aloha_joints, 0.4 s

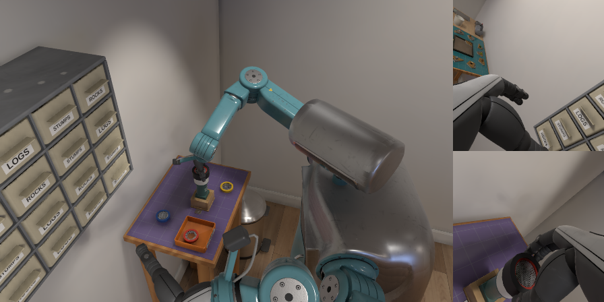R joints 123 36 -115 113 84 -105 148, 475 -252 166, 0 0 -100, 23 -97 0, 54, tips 7 11 124, 24 80 125, 5 81 125. L joints 36 104 26 125 76 -74 145, 445 384 555, 89 -43 -15, -40 -89 21, 96, tips 15 12 123, 21 -106 124, 4 -106 125. Torso joints 267. Base. Camera 272 578 971, 10 -76 -64, -99 -13 0
[0.630, 1.807, 0.453, 2.184, 1.320, -1.287, 2.538, 1.00, 0.015, 0.012, 0.123, 0.021, -0.106, 0.124, 0.004, -0.106, 0.125, 2.140, 0.629, -2.013, 1.967, 1.464, -1.827, 2.581, 0.56, 0.007, 0.011, 0.124, 0.024, 0.080, 0.125, 0.005, 0.081, 0.125, 0.267, 0.000, 0.000, 0.000]

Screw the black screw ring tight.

[0.630, 1.806, 0.453, 2.184, 1.320, -1.288, 2.538, 1.00, 0.015, 0.012, 0.123, 0.021, -0.106, 0.124, 0.004, -0.106, 0.125, 2.137, 0.624, -2.011, 1.958, 1.473, -1.832, 2.590, 0.66, 0.007, 0.005, 0.124, 0.024, 0.085, 0.125, 0.005, 0.087, 0.125, 0.267, 0.000, 0.000, 0.000]
